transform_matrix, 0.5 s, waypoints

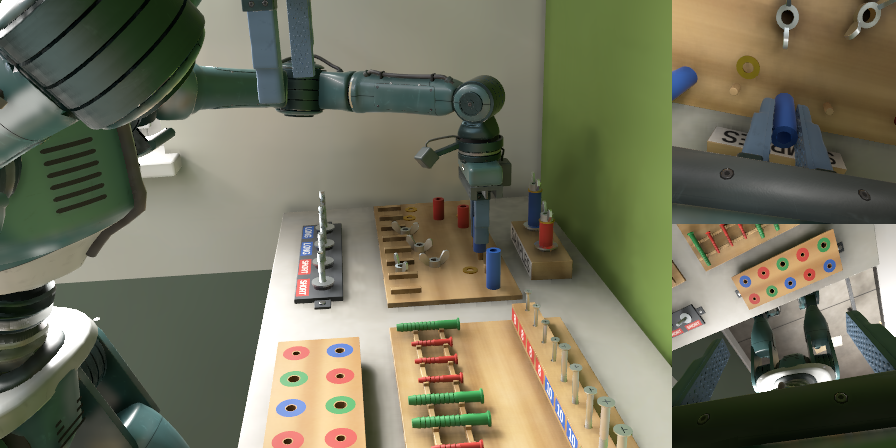R 349 -50 1229, 0 0 -100, 0 -100 0, 110. L 518 386 903, 0 0 -100, -18 98 0, 19. Base. Camera 512 -681 1333, -19 92 -36, 98 18 -7
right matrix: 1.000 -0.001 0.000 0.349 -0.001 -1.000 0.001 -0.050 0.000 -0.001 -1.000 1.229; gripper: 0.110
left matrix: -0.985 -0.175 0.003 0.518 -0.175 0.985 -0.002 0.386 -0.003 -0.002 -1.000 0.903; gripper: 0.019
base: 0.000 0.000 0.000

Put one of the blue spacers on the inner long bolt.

left matrix: -0.985 -0.175 0.002 0.339 -0.175 0.985 -0.002 0.418 -0.001 -0.002 -1.000 0.970; gripper: 0.000
